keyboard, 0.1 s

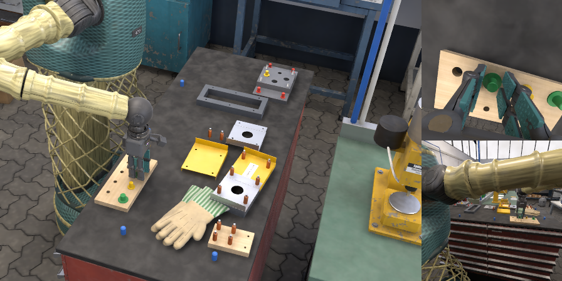R -154 1176 1301, -1 100 0, -31 0 -95, 30. Base. Camera 1214, 4 62 78, 100 -7 0

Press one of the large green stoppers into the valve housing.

-
